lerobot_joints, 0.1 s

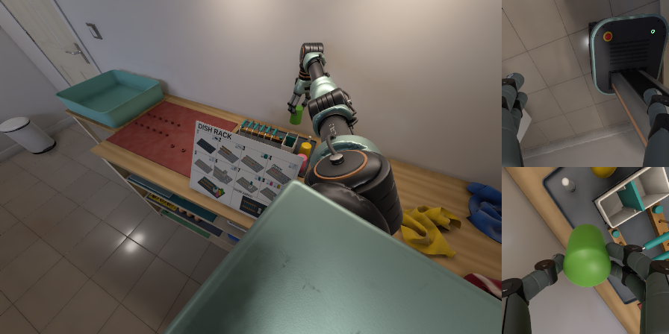R joints 51 63 35 35 -102 -124, 392 -773 1053, -1 0 -100, 26 97 0, 42, tips 0 -29 145, 12 29 147, -12 30 147. L joints -50 14 133 12 -85 90, 145 259 788, -5 -4 -100, -16 -99 4, 126, tips 0 75 145, 12 -74 147, -12 -74 147. Torso joints 766. Base. Head -50 51. Camera 98 -61 1522, 40 -48 -78, -77 -64 0
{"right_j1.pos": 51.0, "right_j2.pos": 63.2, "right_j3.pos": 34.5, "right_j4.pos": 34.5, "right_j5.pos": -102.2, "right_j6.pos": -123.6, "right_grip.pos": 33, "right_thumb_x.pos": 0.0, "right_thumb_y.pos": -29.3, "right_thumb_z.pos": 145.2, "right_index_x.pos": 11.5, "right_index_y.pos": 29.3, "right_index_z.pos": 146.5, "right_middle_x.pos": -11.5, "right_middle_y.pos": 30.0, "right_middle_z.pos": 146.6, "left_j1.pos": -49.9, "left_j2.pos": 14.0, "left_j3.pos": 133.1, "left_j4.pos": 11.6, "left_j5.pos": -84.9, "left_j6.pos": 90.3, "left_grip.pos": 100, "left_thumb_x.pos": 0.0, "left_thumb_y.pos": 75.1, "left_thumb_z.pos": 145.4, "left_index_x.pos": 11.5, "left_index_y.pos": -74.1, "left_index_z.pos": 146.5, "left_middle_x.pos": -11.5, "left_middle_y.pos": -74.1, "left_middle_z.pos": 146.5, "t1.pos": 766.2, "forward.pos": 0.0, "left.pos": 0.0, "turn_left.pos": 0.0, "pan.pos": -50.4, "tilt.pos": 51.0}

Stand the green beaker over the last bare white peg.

{"right_j1.pos": 52.2, "right_j2.pos": 62.6, "right_j3.pos": 33.6, "right_j4.pos": 33.0, "right_j5.pos": -102.1, "right_j6.pos": -124.0, "right_grip.pos": 21, "right_thumb_x.pos": 0.0, "right_thumb_y.pos": -18.9, "right_thumb_z.pos": 142.7, "right_index_x.pos": 11.5, "right_index_y.pos": 21.4, "right_index_z.pos": 145.1, "right_middle_x.pos": -11.5, "right_middle_y.pos": 20.3, "right_middle_z.pos": 144.6, "left_j1.pos": -49.4, "left_j2.pos": 14.1, "left_j3.pos": 132.8, "left_j4.pos": 11.9, "left_j5.pos": -85.3, "left_j6.pos": 90.4, "left_grip.pos": 100, "left_thumb_x.pos": 0.0, "left_thumb_y.pos": 75.2, "left_thumb_z.pos": 145.4, "left_index_x.pos": 11.5, "left_index_y.pos": -74.1, "left_index_z.pos": 146.5, "left_middle_x.pos": -11.5, "left_middle_y.pos": -74.1, "left_middle_z.pos": 146.5, "t1.pos": 766.2, "forward.pos": -26.1, "left.pos": -6.4, "turn_left.pos": -0.5, "pan.pos": -50.3, "tilt.pos": 51.0}
